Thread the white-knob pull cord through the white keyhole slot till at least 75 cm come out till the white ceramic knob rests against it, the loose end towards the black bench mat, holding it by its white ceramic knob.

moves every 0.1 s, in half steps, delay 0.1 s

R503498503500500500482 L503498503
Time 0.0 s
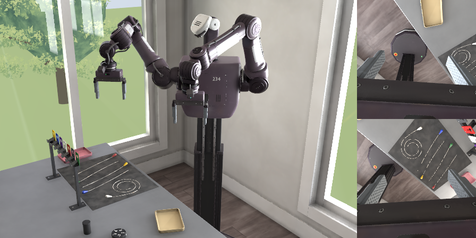C521 R428635680500600500401500511110e444568754 L515645630500600500401500511110e578557687

R503514499500504500500e500498496
R500538496500510500464e494502493
R497562490499518497500e471518490
R497584486498528495460e451536488
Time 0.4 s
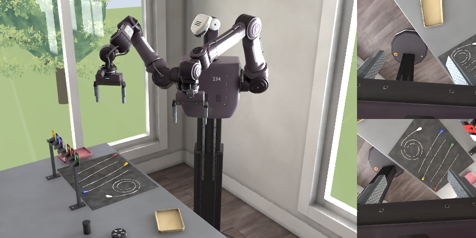C521 R428641679500600501401500517102e444568754 L515645631500600500401500511110e578557687

R496598483498536495462e441546485
R497602486498540495460e442550483
R497602486495544496473e447554482 L504500502
R500604485495548496469e451554482
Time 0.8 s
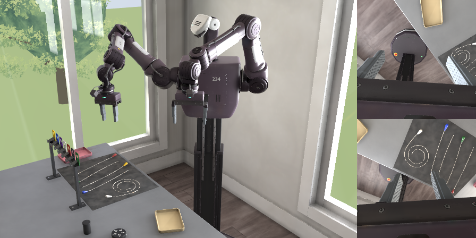C521 R426663675505600499410505543044e432577751 L514645630500600500401500511110e578557687

R501604487495548496500
R498604488495548496500
R496604488493550495500
R496604488493550497500
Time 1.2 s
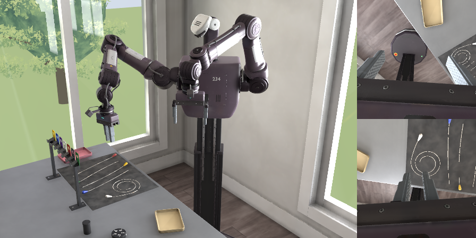C521 R425686672507600493432510573020e423589747 L515645630500600500401500511110e578557687

R497604490494546498500
R499604493494544498500
R498588495494536500500
R498558499496522500500e485542494
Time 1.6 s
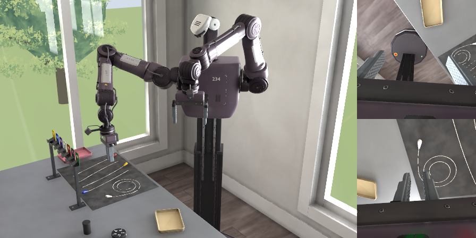C521 R425710669506599487461514591020e416600743 L515645630500600500401500511110e578557687

R499538502497514501500e487552505
R500534500497512501500e489558506
R501536498498512499500e491558507
R501540498498512499500e493556501
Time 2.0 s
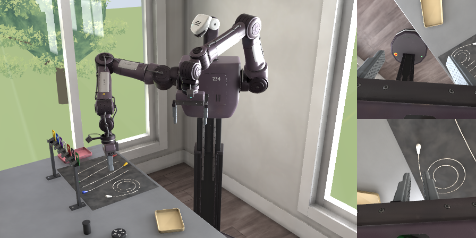C521 R424719669505599484472516595020e414610743 L515645631500600500401500511110e578557687

R503554499497510501500e493548491
R502564501497510501500e492536482
R501556503e494526478
R501538503
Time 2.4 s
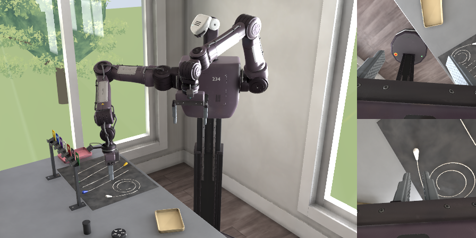C521 R424732668504598483479518596020e412620742 L515645630500600500401500511110e578557687

R503518503
hold
R502498501500500500500
hold
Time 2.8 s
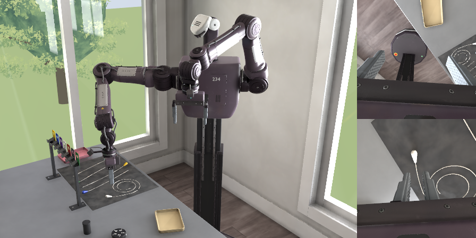C521 R424736668504598483479518596020e412622740 L515645630500600500401500511110e578557687

hold
hold
hold
R503496503
R505494504 L503498503
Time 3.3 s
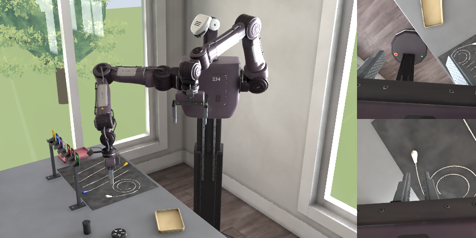C521 R424736668504598483479517596020e412622739 L515645630500600500401500511110e578557687

hold
hold
hold
R502520496500500500496
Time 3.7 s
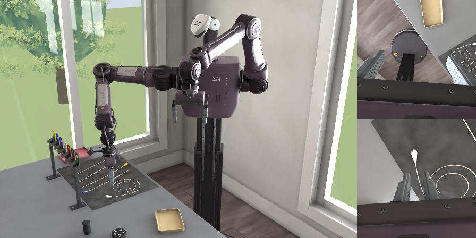C521 R424735668504598483479517596020e412622740 L515645630500600500401500511110e578557687

R502542490
R503552488
R504552491
R503544493
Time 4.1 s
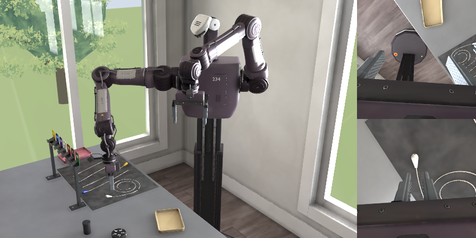C521 R424745666504598483479517596016e411625734 L515645630500600500401500511110e578557687

R504534495
R503524497
R502516501
R502506501
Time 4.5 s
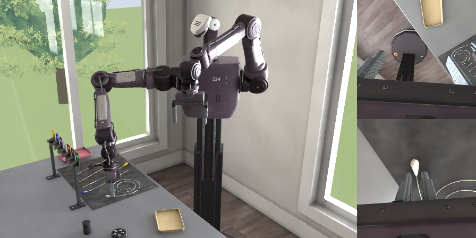C521 R424752665504598483479517596016e411630729 L515645630500600500401500511110e578557687

hold
hold
R502502501500500500491
hold
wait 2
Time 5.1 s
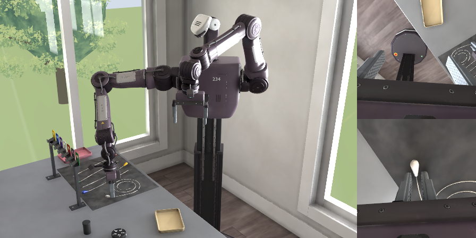C521 R424753665504599483479517596015e411630728 L515645631500600500401500511110e578557687

R503500497
hold
hold
hold
R502482501
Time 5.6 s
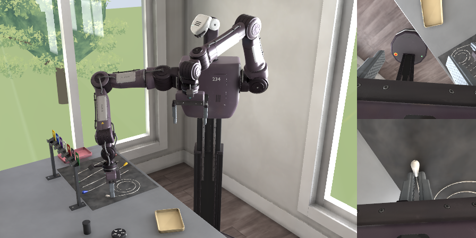C521 R424753665504599483479517596007e411630728 L515645630500600500401500511110e578557687

R500464504
R495444513501496503500
R489430521502492505500
R479420530503490508500
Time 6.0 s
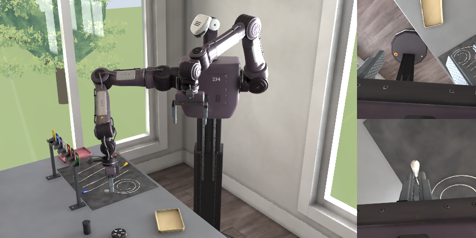C521 R423744666503599484477516596007e411627732 L515645630500600500401500511110e578557687

R473418539503486510500
R466420547504482510500e515468564
R461422549506482511500e518474566
R458424550505482513500
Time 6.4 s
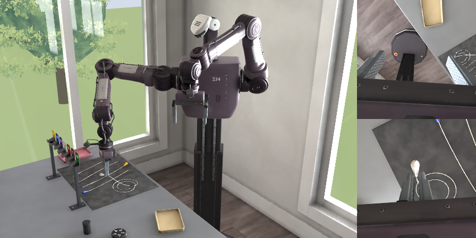C521 R416726675497599486465512593007e413618746 L515645631500600500401500511110e578557687

R455426553505482515500
R451430551504482512500
R447432550504482512500
R442434547502482512500
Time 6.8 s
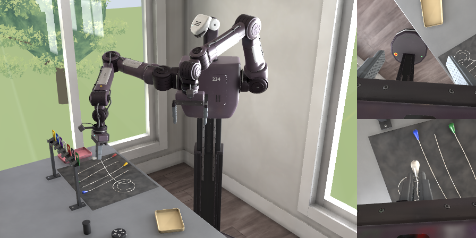C521 R406711686489599488452505588007e420612760 L515645630500600500401500511110e578557687

R437436543502486512500
R435444532501490509500
R436454519500492504500
R442468504
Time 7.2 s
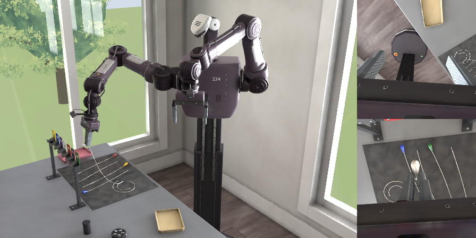C521 R392698694483598488443501582007e426606769 L515645631500600500401500511110e578557687

R450478490
R463488485e480512475
R476494486e482516480
R490498494e490506487
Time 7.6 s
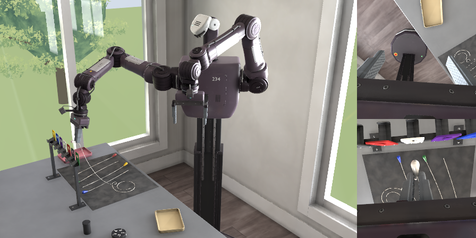C521 R381694692484598488442501582007e424607766 L515645630500600500401500511110e578557687

R500498500e495502491
hold
hold
R493502495
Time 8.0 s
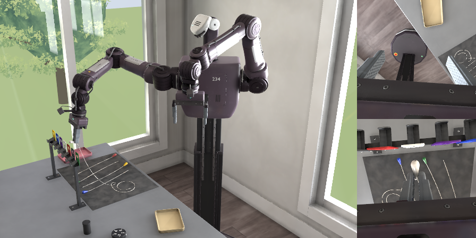C521 R380694691483598488442500582007e423608764 L515645631500600500401500511110e578557687

R484506487
R482504486
R487500490
R492498494
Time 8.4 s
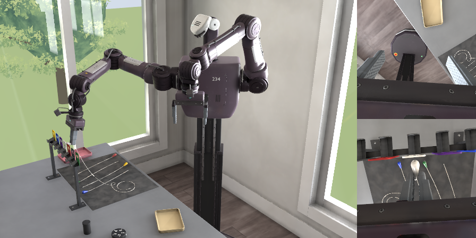C521 R377695688484598488442500582007e421608761 L515645630500600500401500511110e578557687

R493496495
R493496495
R492496494
R492496494
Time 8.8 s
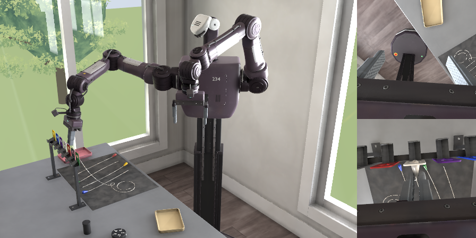C521 R375695687483598488442500582007e420609759 L515645631500600500401500511110e578557687

R493496495
R493494495
R495494496
R498496499
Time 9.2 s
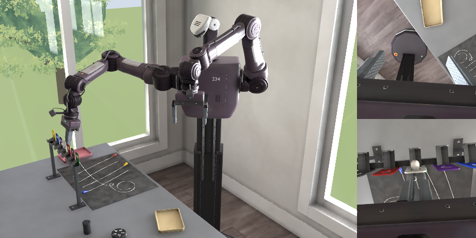C521 R372694685483598488442501582007e419610758 L515645630500600500401500511110e578557687

R501498503
hold
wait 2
R504498502499500502511
hold
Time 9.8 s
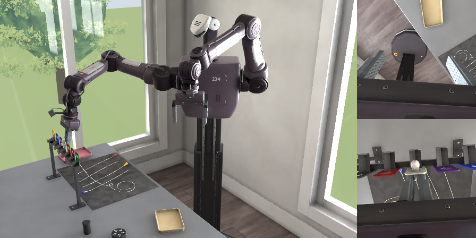C521 R372694685483598488442500582007e419610757 L515645630500600500401500511110e578557687

R503498503500500500500
hold
hold
hold
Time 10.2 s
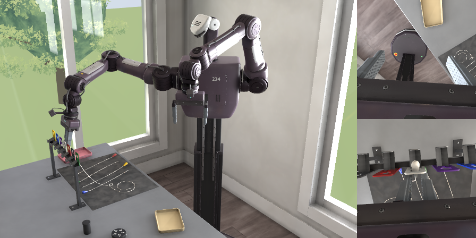C521 R372694685483598488442500582018e419610757 L515645630500600500401500511110e578557687

hold
hold
R514490508500500500504
R525480517500500500515
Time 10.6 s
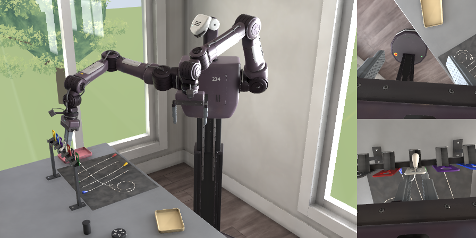C521 R372694685483598488442500582022e419610757 L515645630500600500401500511110e578557687

R536468528
R543460533500500500510e526466532
R547454534e530458532
R547452532500500500511e534456529
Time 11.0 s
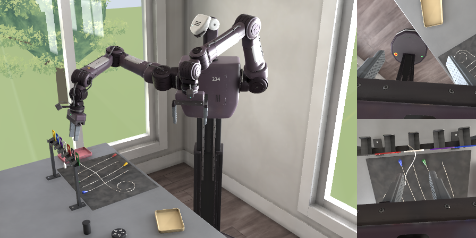C521 R380687691483598488442500582043e423605764 L515645631500600500401500511110e578557687

R539460527e530466523
R528470520e519484516
R515482511
R505494504
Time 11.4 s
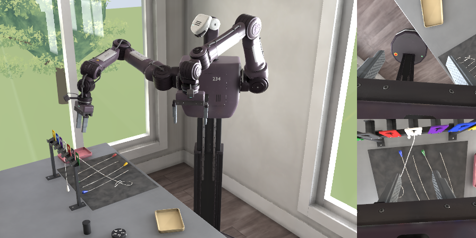C521 R387679696483598488442500582055e430598770 L515645630500600500401500511110e578557686

hold
hold
hold
hold
